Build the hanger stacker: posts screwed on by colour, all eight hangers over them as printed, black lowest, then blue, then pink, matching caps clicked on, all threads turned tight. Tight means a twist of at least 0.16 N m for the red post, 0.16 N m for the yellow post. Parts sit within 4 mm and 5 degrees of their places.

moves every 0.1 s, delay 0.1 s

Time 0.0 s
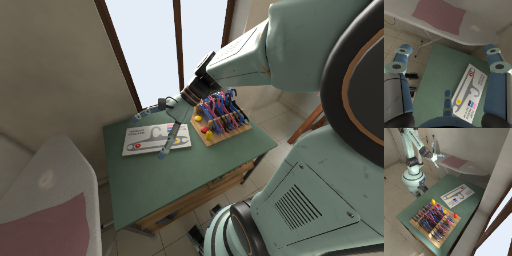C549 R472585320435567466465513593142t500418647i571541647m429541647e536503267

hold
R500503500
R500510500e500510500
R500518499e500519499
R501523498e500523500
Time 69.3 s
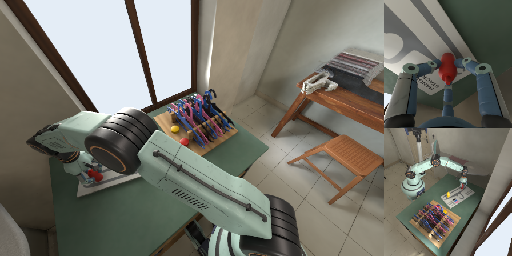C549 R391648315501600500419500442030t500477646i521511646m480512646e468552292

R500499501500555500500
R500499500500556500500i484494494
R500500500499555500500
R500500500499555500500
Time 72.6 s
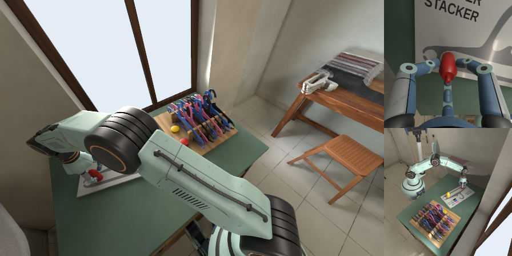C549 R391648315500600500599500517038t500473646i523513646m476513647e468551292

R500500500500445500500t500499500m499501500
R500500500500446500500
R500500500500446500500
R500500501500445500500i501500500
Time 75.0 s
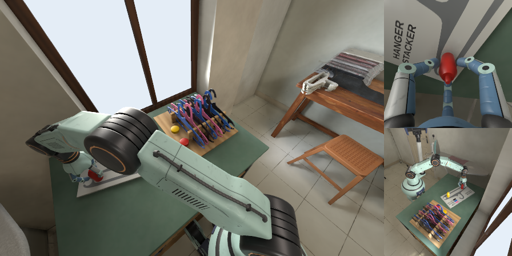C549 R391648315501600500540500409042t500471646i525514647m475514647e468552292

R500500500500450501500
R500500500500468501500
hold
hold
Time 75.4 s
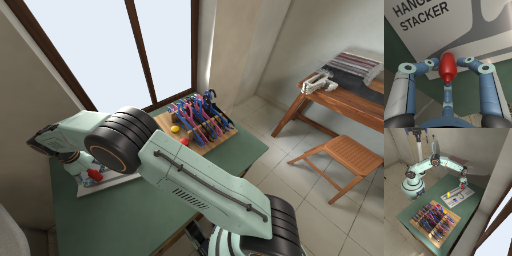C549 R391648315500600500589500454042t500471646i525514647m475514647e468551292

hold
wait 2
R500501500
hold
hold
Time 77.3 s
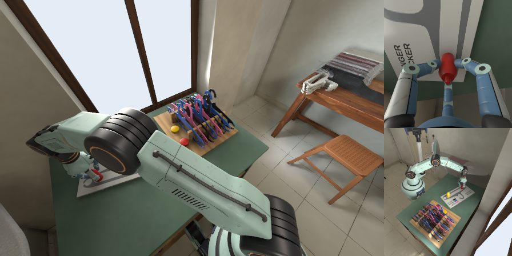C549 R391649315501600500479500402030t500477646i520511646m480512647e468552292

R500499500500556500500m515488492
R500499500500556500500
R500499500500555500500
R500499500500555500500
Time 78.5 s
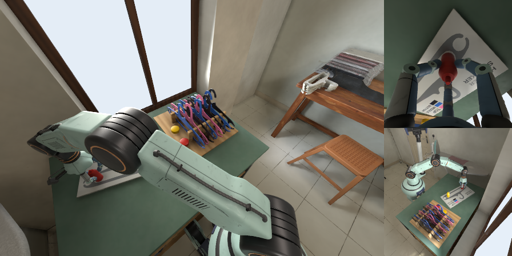C549 R391649315500600499460501591030t500477646i520511646m480512647e468552292

R500499500500556500500
R501499500500555501500m514488492
R501499500500555501500
R500499500500556500500
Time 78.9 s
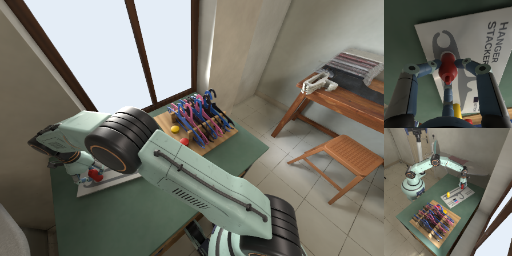C549 R391649315499600500541500591030t500477646i520511646m480512647e468552292

R500500500499556500500
R500499500500555500500
R500499500500555500500
R500500500500551500500
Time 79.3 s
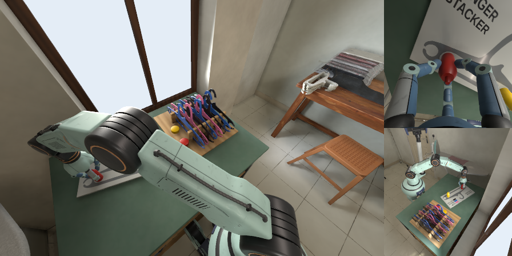C549 R391649315500600500595500531030t500477646i520511646m480512647e468552292

R500499500500532500500
R500499500500511500500
hold
hold
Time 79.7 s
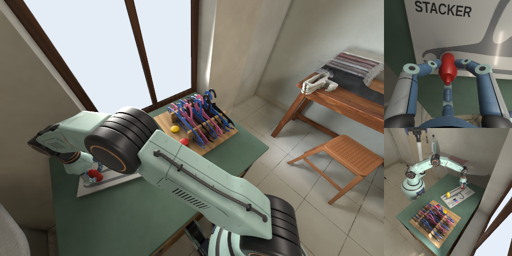C549 R391649315500600500600500492030t500477646i520512646m479512647e468552292

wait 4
R500498500
hold
hold
R500499500500499500500t500506498i492497497m508494497
R500499500500497500500t500499500i500499500m501500500
R500499500500494500500t500498500i502501500m498501500
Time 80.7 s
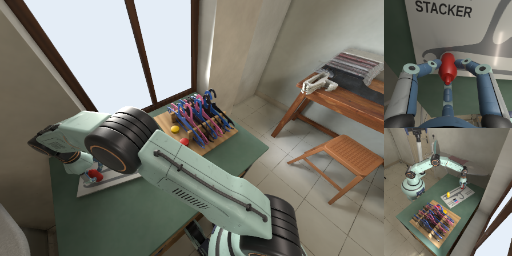C549 R391649315500600500600500494031t500476647i520512646m479512647e468552292

R500499500500488500500t500496500i504502500m497502500
R500499500500470500500m497502500
R500500500500452500500m498501500
R500501500500444500500t500499500
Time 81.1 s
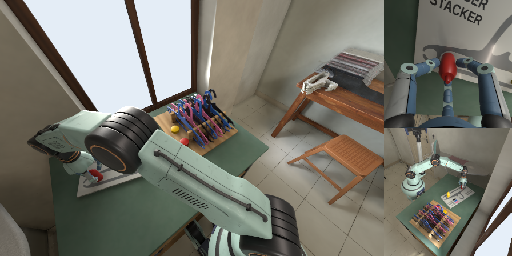C549 R390648315500600500596500527039t500472647i523514646m476514647e468552292

R500501500501442500500t500499500i501500500m499501499
R500500500501441500500
R500499499500443500500
R500500500499442500500
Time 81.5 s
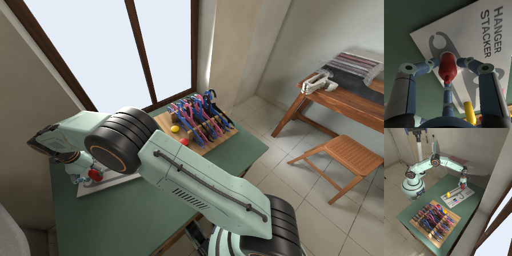C549 R391648315500600500541500591041t500471647i524514646m475514646e468552292

R500500500500442500500
R500500500500442500500
R500500500500442500500
R500500501500442500500
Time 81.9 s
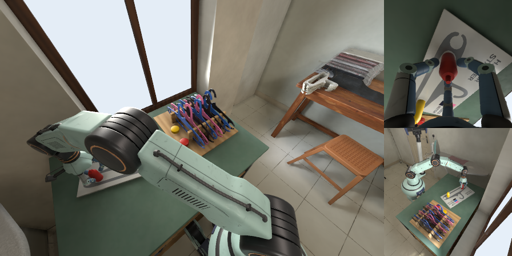C549 R391648315500600499456501590042t500471647i524514646m475515646e468552292

R500500500500443500500
R500500500500442500500
R500500500500446500500
R500500500500466500500
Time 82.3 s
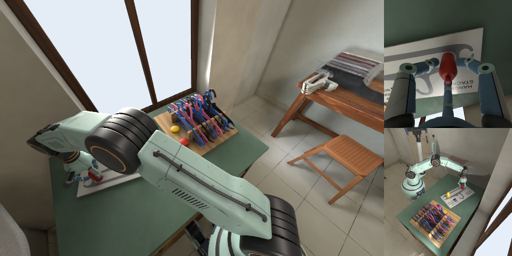C549 R391648315501600499403501525042t500471647i524514646m475515646e468552292

R500500500500488500500
hold
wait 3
R500501500
hold
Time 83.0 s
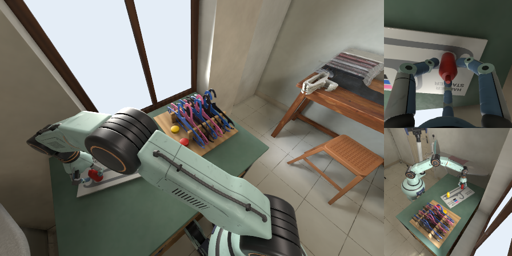C549 R391648315501600499400501505042t500471647i524514646m475515646e468552292

hold
hold
R500500500500502500500t500505500i496498500m504498500
R500500500500503500500
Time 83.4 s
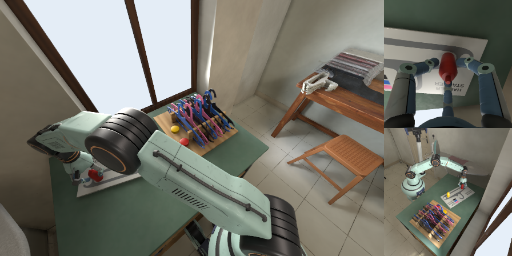C549 R391649315501600499400501505041t500471647i524514646m475515646e468553292

R500500500500503500500t500505500i496498500
R500500500500507500500i496498500m504498500
R500500500500526500500t500500499i501500500
R500500500500546500500m501499500
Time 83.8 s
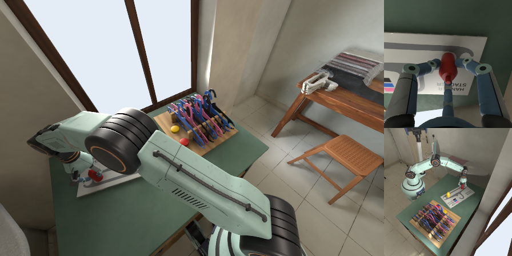C549 R391649315501600499402501517033t500476647i522512647m479513647e468552292

R500500500500555500500t500506498i493497497m504497498
R500500500500558500500t500511496i487493494m510493495
R500500500500558500500t500514495i483491492m514491493
R500500500500558500500m513490493
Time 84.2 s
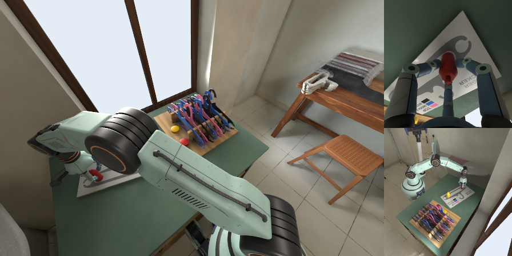C549 R391649315501600499446501584031t500477646i521511646m480513646e468552292

R500500500500557500500
R500500500500558500500
R500500500500558500500i485491493
R500500500500559500500
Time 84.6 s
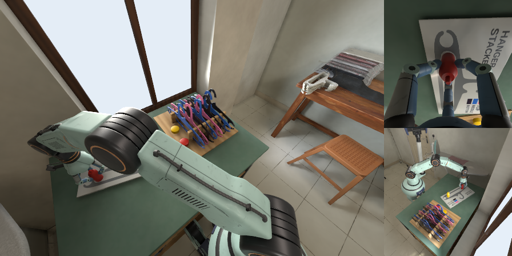C549 R391649315500600499529501596030t500477646i521511646m480512646e468552292

R500500500500558500500
R500500500500556500500
R501500500500548500500
R501500500500539500500
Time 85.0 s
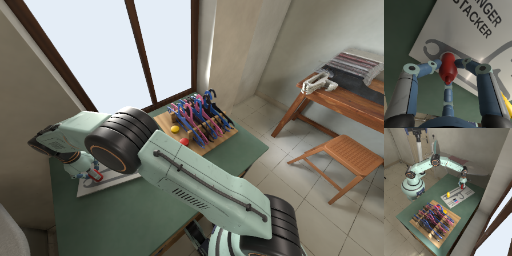C549 R391649315500600500591500541030t500477646i521511646m480512646e468552292

R500500500500534500500t500510496i487493495m510491495
R500500501500531500500t500512496i485494494m511490494
R500500501500519500500t500512495i483494493m511488494
R500500500500507499500t500513495i483496493
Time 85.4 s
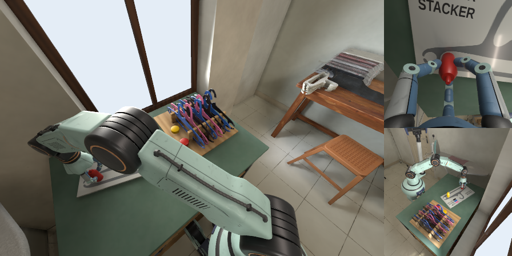C549 R391649315499600500600501495030t500477646i522508646m482514646e468552292

Ri482498493m510486493
hold
Rt500509496i486499495m508489495
R501500500500499500500t500503499i495500499m503496499
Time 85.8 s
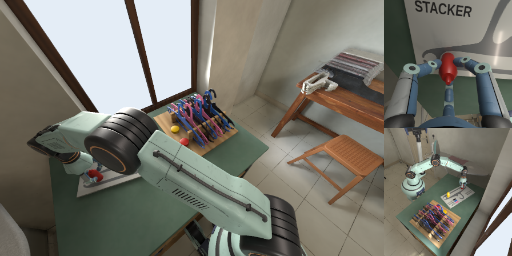C549 R391649315500600500600500492030t500477646i522508646m482514646e468552292

R501500500500497500500t500499500i501500500m499501500
R500500500500494500500t500497500i503502500m497502500
R500500500500489500500t500496500i504502500m496502500
R500500500500473500500
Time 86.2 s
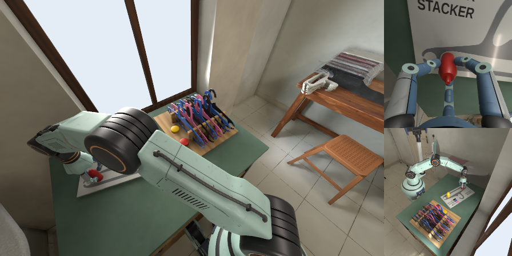C549 R391649315500600500600500500035t500474647i524509646m479516646e468552292

R500500500500457500500i502502500m499500500
R500500500500449500500t500499500i500503500m499499500
R500500500500447501500i499504500m498498500
R500500500500447501500
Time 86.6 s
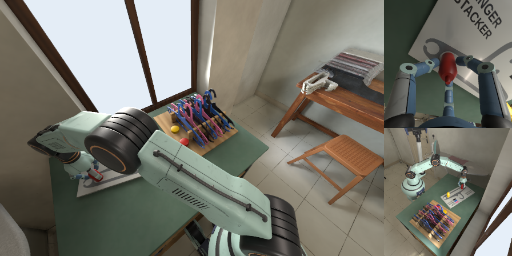C549 R391649315500600500580500560040t500472647i526511646m477516646e468552292

R500500500500451500500
R500500500500469500500i500501500
hold
hold
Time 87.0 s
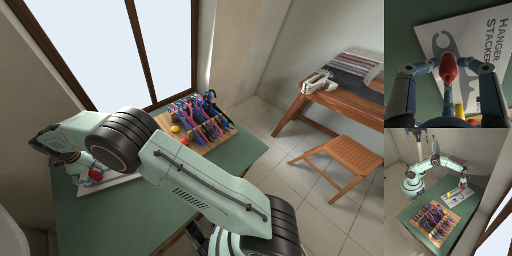C549 R391649315499600499534501594041t500471647i525514646m476515646e468552292

hold
R500500500500502500500t500505500i496498500m503498500
R500500500500503500500
R500500500500503500500t500505500i496498500m503498500
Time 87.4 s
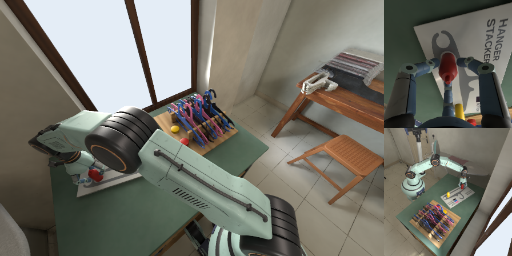C549 R391649315499600499536501593038t500474647i524513646m477514646e468552292

R500500500500506500500i496498500m503498500
R500500500500523499500t500500499i499500500m503498501
R500500500500540499500t500503499i497499499m501499500
R500500500500548500500t500508497i491496496m507496497
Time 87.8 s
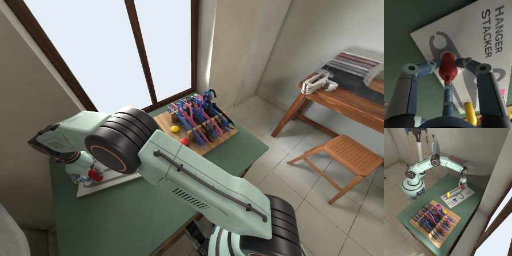C549 R391649315500600499558500582034t500475647i522512647m479513647e468552292

R500500500500549500500t500513495i486492493m512492493
R500500501500542500500t500513495i484492493m514491493
R500500501500536500500i483496493m511489493
R500499501500534500500i482499493m509486493
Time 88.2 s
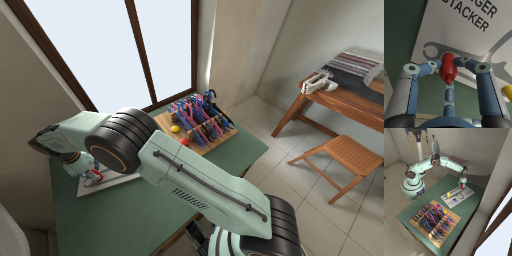C549 R391649315500600500596500528031t500477646i522507646m483516646e468552292

R501499500500532500500i483501494m508483493
R501499499500520500500i483502494m507481493
R500499499i483503494m507480493
Rt500513495i482504494m507481493
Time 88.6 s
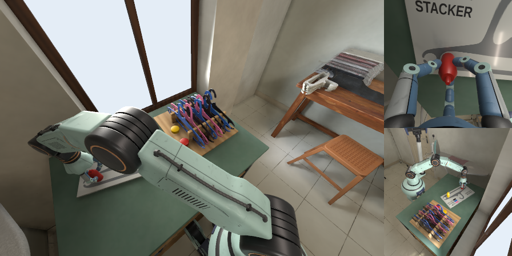C549 R391649315500600500600500493030t500477646i522506645m483516646e468552292

hold
Ri481505494m507481493
hold
Rt500506498i492500498m506493497
Rt500499500i500499500m501500500
Rt500498500i502500500m499501500
Rt500496500i503502500m496502500
R500499500500501500500t500494500i504505500m493502500
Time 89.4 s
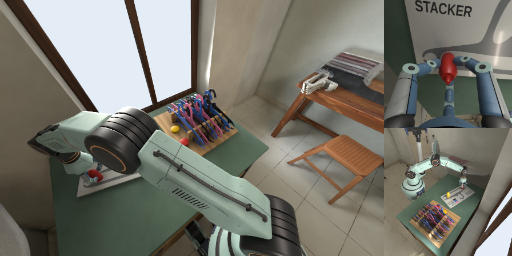C549 R390649315500600500600500493034t500475647i524507646m481516646e468552292

R500495500t500494499i504507500m493501500
R500489500t500496500i502506501m496499501
R500482500t500499500m498499501
R501483500i499502500m499499500
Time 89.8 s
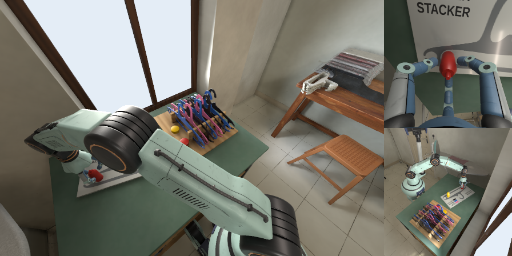C549 R391645315500600500600500492046t500469646i528514646m474517646e468551292

R501491500i499501500
hold
hold
R500495501500499500500t500506500i495497500m504497500
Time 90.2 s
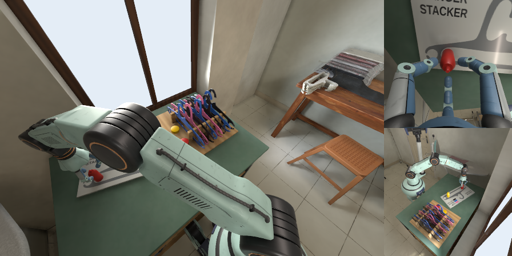C549 R391642315500600500600500492046t500469647i527515647m474516646e470549291

R501489502500497500500t500512500i489494500m509494500
R505482506500490500500t500512500m509494500
R509478511500482499500t500505500i495498500m504498500
R513477518500472499500t500503500i497498500m504498500
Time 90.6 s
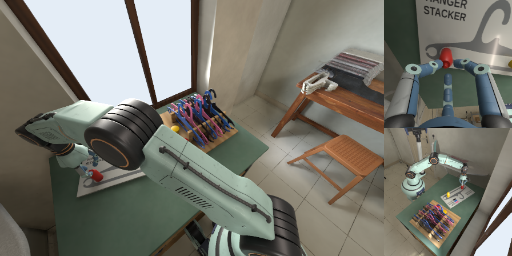C549 R392636317500600500600500503025t500481647i518510647m481511646e471547291

R518480524500464499500t500503499i496498499m503498499
R521484528500459499500t500507497i491495496m508495497
R523487528500456499500t500502499i497499499m502499499
R523489528500454499500t500498501i502501501m500500501
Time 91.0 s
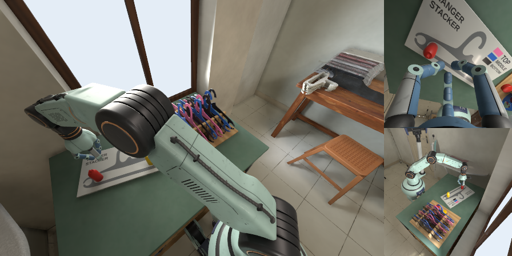C549 R400628327501600500583499555014t500485645i512507645m486508645e476542295

R523490529500454499500
R521492526500458499500
R518493523500464499500
R514495516500473499500
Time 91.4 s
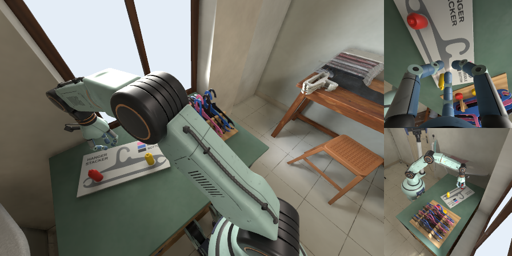C549 R409624339502600500533499594019t500482646i515509646m485509646e482537299

R509497510500482500500
R504498505500491500500
hold
hold
